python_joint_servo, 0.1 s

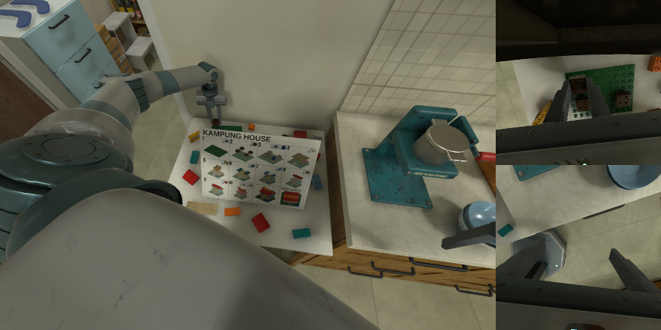R joints 122 65 -136 130 89 -69 61, 443 -359 311, 0 0 -100, 0 -100 0, 128. L joints 50 53 -65 60 74 -71 36, 613 573 57, -1 0 -100, 53 -85 0, 31. Torso joints 830. Base. Head 34 58. Camera 112 39 800, 43 30 -85, 56 -83 0
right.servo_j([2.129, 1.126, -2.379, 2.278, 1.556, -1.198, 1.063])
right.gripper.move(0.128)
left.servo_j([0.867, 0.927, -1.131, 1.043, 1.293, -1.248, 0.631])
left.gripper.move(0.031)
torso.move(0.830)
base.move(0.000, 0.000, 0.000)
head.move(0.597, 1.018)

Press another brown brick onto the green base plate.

left.servo_j([0.865, 0.923, -1.132, 1.039, 1.289, -1.245, 0.635])
left.gripper.move(0.000)
